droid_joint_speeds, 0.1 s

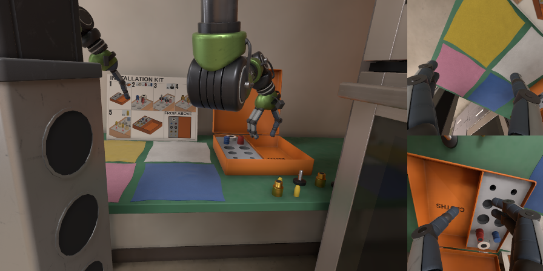R joints 11 4 99 -29 -74 -133, 520 -361 132, 0 0 -100, -54 84 0, 59, tips 0 -39 146, 12 37 146, -12 37 147. L joints 4 -6 127 29 -92 139, 441 194 233, 0 0 -100, 70 -71 0, 126, tips 0 75 145, 12 -74 147, -12 -74 147. Torso joints 766. Base. Camera -312 -287 343, 95 16 -27, 18 -98 5

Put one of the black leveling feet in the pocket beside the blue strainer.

[0.42, -0.15, 0.16, 0.14, 0.12, -0.26, 0.53, 0.000, 0.000, 0.000, 0.000, 0.000, 0.000, 0.000, 0.000, 0.000, 0.00, 0.00, 0.00, 0.00, 0.00, 0.00, 0.00, 0.000, 0.000, 0.000, 0.000, 0.000, 0.000, 0.000, 0.000, 0.000, 0.000, 0.000, 0.000, 0.00]
